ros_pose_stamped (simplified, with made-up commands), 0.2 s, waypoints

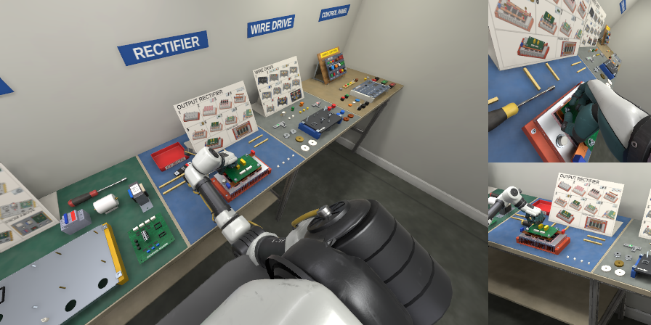R 502 -312 82, 3 -8 -100, 42 -91 9, 6, tips 17 32 106, 18 63 108, 6 43 74, -10 40 66, -21 39 59. Base. Head -39 48. Camera 53 -53 698, 52 -42 -75, -63 -77 0
pose: {position: {x: 0.5022, y: -0.3125, z: 0.0816}, orientation: {x: 0.976, y: 0.214, z: 0.008, w: 0.042}}
gripper: {position: 0.0065}
thumb: {thumb_x: 0.0174, thumb_y: 0.0316, thumb_z: 0.1059}
index: {index_x: 0.0177, index_y: 0.0627, index_z: 0.1082}
middle: {middle_x: 0.0064, middle_y: 0.0434, middle_z: 0.0739}
ring: {ring_x: -0.0101, ring_y: 0.0404, ring_z: 0.0661}
little: {little_x: -0.0212, little_y: 0.0390, little_z: 0.0592}
base: {forward: 0.0000, left: 0.0000, turn_left: 0.000}
head: {pan: -0.685, tilt: 0.838}

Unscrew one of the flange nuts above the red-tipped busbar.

pose: {position: {x: 0.5026, y: -0.3120, z: 0.0819}, orientation: {x: 0.976, y: 0.214, z: 0.008, w: 0.043}}
gripper: {position: 0.0000}
thumb: {thumb_x: 0.0174, thumb_y: 0.0366, thumb_z: 0.1069}
index: {index_x: 0.0187, index_y: 0.0577, index_z: 0.1082}
middle: {middle_x: 0.0064, middle_y: 0.0435, middle_z: 0.0741}
ring: {ring_x: -0.0104, ring_y: 0.0405, ring_z: 0.0656}
little: {little_x: -0.0208, little_y: 0.0390, little_z: 0.0592}
